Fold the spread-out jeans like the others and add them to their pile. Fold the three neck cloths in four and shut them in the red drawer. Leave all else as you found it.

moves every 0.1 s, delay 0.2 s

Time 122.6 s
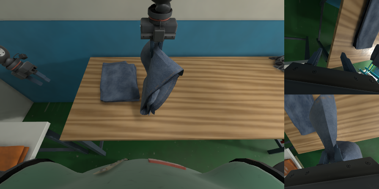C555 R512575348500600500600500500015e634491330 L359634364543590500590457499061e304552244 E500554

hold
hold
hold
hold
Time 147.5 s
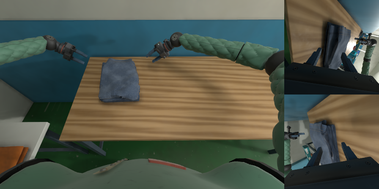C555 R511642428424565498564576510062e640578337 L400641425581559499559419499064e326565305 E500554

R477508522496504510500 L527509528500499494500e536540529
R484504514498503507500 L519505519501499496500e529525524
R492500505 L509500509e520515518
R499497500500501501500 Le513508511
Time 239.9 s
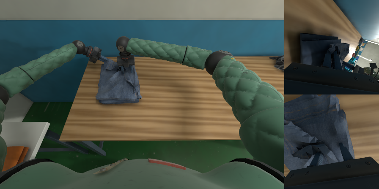C555 R473655405500600500600500509050e590593356 L436654433578562507562421505006e343600313 E500554

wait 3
R505499501
R511498502
R518498505
R522499508
R523499510
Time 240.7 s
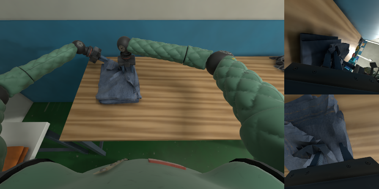C555 R475655406500600500600500509050e592593356 L436654433578562507562421505006e344600313 E500554

R523499512
R518499514
R512499517e495496503
R506498521
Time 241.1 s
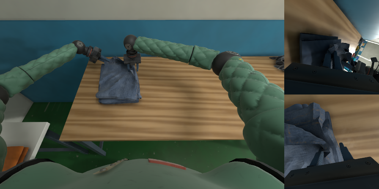C555 R484655411500600500600500509050e598592354 L436654433578562507562421505006e343600313 E500554

R502498523
R500498520
R499498515
R500499509
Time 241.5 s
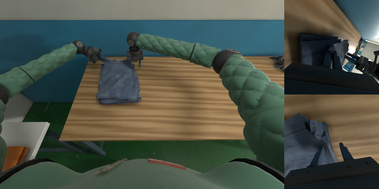C555 R487655420500600500600500509050e597590356 L435654433578562507562421505006e343600313 E500554

hold
hold
hold
hold
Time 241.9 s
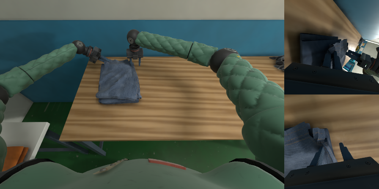C555 R487654424500600500600500509049e594590356 L436654433578562507562421505006e343600313 E500554

R501499499
R501497499 L501498499500500500512
R502495499 L500496499
R502492499 L498495498500500500517
R503486499 L491495498
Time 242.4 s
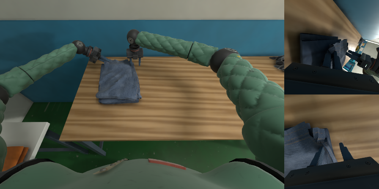C555 R487654424500600500600500509049e594590356 L436653433578562507561421505016e343600313 E500554

R504481498 L484496497500500500503
R506477496 L478495497
R508474494e502489503 L475495497
R513470492e508487501 L474494497
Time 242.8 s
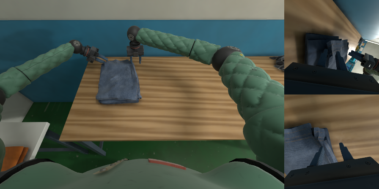C555 R488648424500600500600500509050e596588356 L430652433578562507561421505026e342599311 E500554

R517469488e513489499 L476493497500500500505
R521472485500500501500e518492496 L481491497500500502500
R523474483501500502500e521494494 L487489495499500504505
R524474481502500503500e526495491 L491483492499500508500
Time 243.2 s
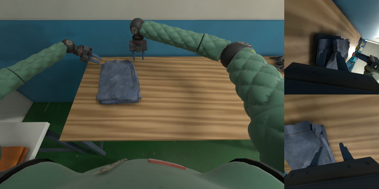C555 R494636420500600500600500509050e603582356 L419650432578562507562421505031e338597308 E500554

R524477477502500504500e529498488 L492480487499500512506
R525478474502500505500e532499485 L493472482499500513500
R527479470502500505500 L494465477499500513505
R529480467503500505500 L495459473499500514500
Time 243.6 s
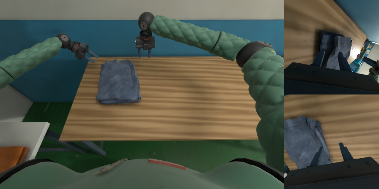C555 R504626411495600504599505509050e617579351 L415643428569572506572430506042e333590306 E500554

R529482465503500505500 L495456472499501513500e489472495
R525486470502500505500 L497462475499501510500
R518490478 L498471481499500507500
R510496488500500501500 L499485490499500504500
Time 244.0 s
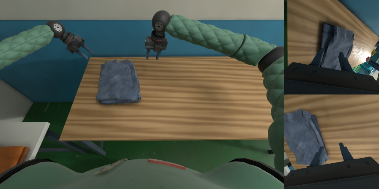C555 R516618398487599508599512509050e635578341 L412626417554584505584446507047e325577301 E500554

L500495497499500501503
hold
hold
hold
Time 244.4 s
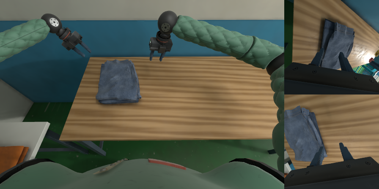C555 R519617394485599509599514509050e641578337 L411621414550586505586450508051e323573299 E500554

hold
hold
L501498499
B499497500
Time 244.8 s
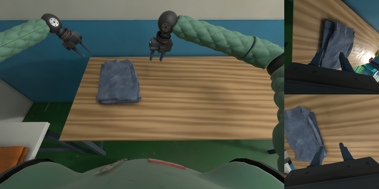C555 R519616393485599509599514509050e641578336 L411621413550586504586450508050e323573299 E500554

B498491500
B497484500
B496477500
B495471500
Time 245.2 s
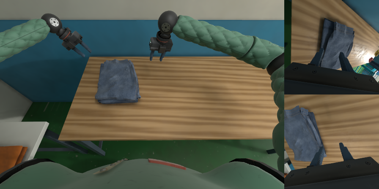C555 R520616393486599509599514509050e642578336 L412621413550586504586449508050e324573299 E500554

B494465500
B492459499
B491453499
R501498498 B490449500
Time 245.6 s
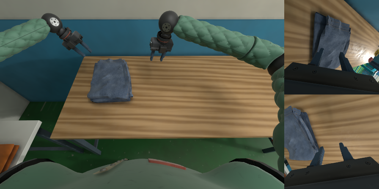C555 R520616393485599509599514509050e640578336 L412621413550586504586450508050e322573300 E500554

B489445500
B489441499
B488436499
B488435499
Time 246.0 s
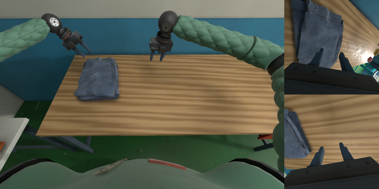C555 R520616393486599509599514509050e639578337 L412621413550586504586450508050e320573300 E500554

B487434499
B487432499
B487429499
B487432499
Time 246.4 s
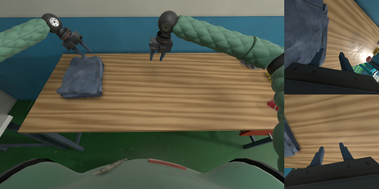C555 R519617393485599509599514509050e638578337 L412621413550586504586450508050e319573300 E500554

B487432499
B487432499
B487435500
B488436499
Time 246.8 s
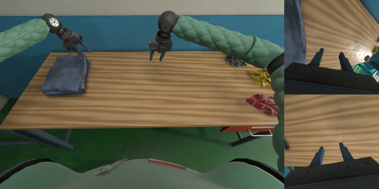C555 R519616394485599509599514509050e638578337 L411621414550586504586450508050e319573300 E500554

B489439499
B489445500
B490448500
B491454499
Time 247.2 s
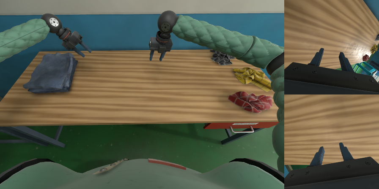C555 R519616394485599509599514509050e637578337 L411621414550586504586450508050e319573300 E500554

B492457499
B493464500
B494469500
B495476500
